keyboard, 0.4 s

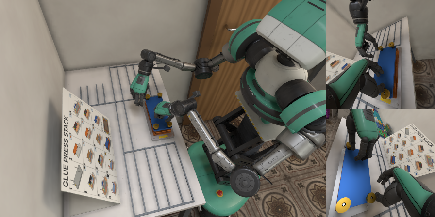R -48 865 733, 0 100 0, -35 0 -94, 30, tips 13 28 123, 24 73 125, 6 73 125, -10 40 66, -22 39 60. L 62 862 626, -1 100 1, 76 1 -65, 26, tips 10 -32 122, 23 -73 125, 6 -73 125, -10 -40 66, -22 -39 60. Base. Camera 948, 5 78 62, 100 -6 0

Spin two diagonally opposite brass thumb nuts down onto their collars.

R> d13 w14 z10 thumb 1 -6 1 L> d9 f1 s16 z13 thumb 4 8 0
